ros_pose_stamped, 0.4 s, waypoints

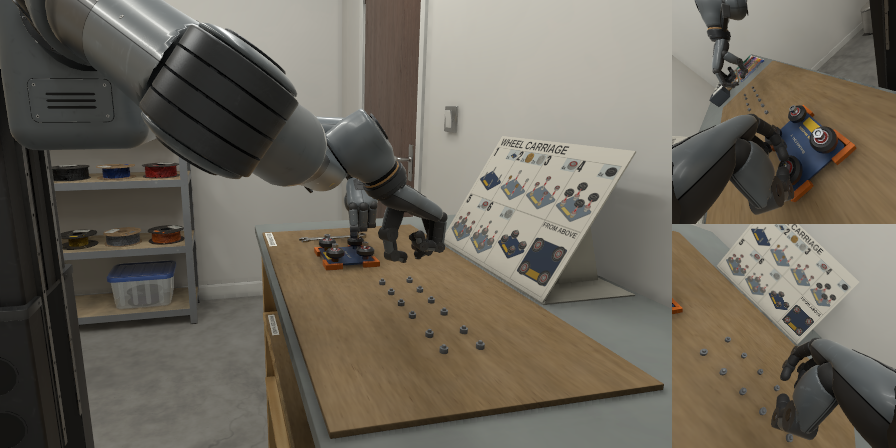R 509 -109 999, 0 0 -100, 98 19 0, 8, tips 17 29 108, 25 64 109, 6 43 75, -13 40 66. L 501 241 948, 1 0 -100, 7 100 0, 1, tips 16 -33 107, 25 -56 109, 6 -45 64, -14 -42 56. Base. Camera 243 -835 1243, 19 95 -23, 98 -19 0
right_pose: {position: {x: 0.5091, y: -0.1094, z: 0.9988}, orientation: {x: -0.635, y: -0.772, z: 0.001, w: 0.000}}
right_gripper: {position: 0.0083}
right_thumb: {thumb_x: 0.0173, thumb_y: 0.0288, thumb_z: 0.1079}
right_index: {index_x: 0.0255, index_y: 0.0637, index_z: 0.1092}
right_middle: {middle_x: 0.0056, middle_y: 0.0435, middle_z: 0.0746}
right_ring: {ring_x: -0.0131, ring_y: 0.0403, ring_z: 0.0664}
left_pose: {position: {x: 0.5006, y: 0.2405, z: 0.9478}, orientation: {x: 0.036, y: 0.999, z: 0.001, w: 0.005}}
left_gripper: {position: 0.0007}
left_thumb: {thumb_x: 0.0164, thumb_y: -0.0333, thumb_z: 0.1072}
left_index: {index_x: 0.0248, index_y: -0.0565, index_z: 0.1092}
left_middle: {middle_x: 0.0056, middle_y: -0.0446, middle_z: 0.0636}
left_ring: {ring_x: -0.0135, ring_y: -0.0423, ring_z: 0.0564}
base: {forward: 0.0000, left: 0.0000, turn_left: 0.000}

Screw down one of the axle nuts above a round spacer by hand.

right_pose: {position: {x: 0.5099, y: -0.1098, z: 0.9984}, orientation: {x: -0.635, y: -0.772, z: 0.002, w: 0.001}}
right_gripper: {position: 0.0086}
right_thumb: {thumb_x: 0.0166, thumb_y: 0.0281, thumb_z: 0.1080}
right_index: {index_x: 0.0249, index_y: 0.0638, index_z: 0.1091}
right_middle: {middle_x: 0.0056, middle_y: 0.0435, middle_z: 0.0747}
right_ring: {ring_x: -0.0132, ring_y: 0.0403, ring_z: 0.0665}
left_pose: {position: {x: 0.5013, y: 0.2361, z: 0.9477}, orientation: {x: 0.306, y: 0.952, z: 0.000, w: 0.003}}
left_gripper: {position: 0.0000}
left_thumb: {thumb_x: 0.0166, thumb_y: -0.0337, thumb_z: 0.1067}
left_index: {index_x: 0.0248, index_y: -0.0564, index_z: 0.1088}
left_middle: {middle_x: 0.0056, middle_y: -0.0447, middle_z: 0.0634}
left_ring: {ring_x: -0.0133, ring_y: -0.0420, ring_z: 0.0570}
base: {forward: 0.0001, left: 0.0000, turn_left: 0.000}
